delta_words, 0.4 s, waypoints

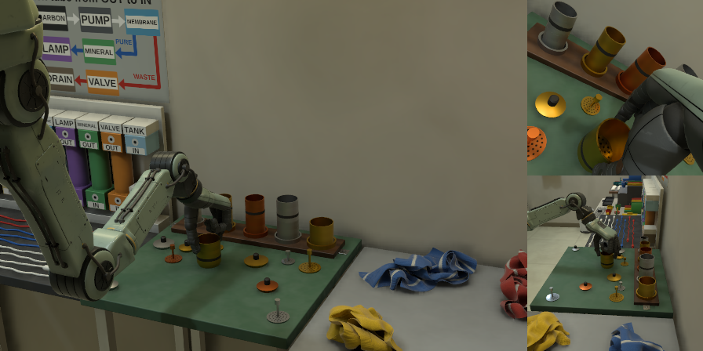R -165 834 1751, 0 100 0, 63 0 78, 37, tips 20 18 149, 19 95 150, 8 53 89, -13 48 80. Base. Camera 895, -1 36 93, 100 4 0

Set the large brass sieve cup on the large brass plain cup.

R right 4 up 28 away 1 close 18t500515498i502485498m500500493r500500494 B500500500
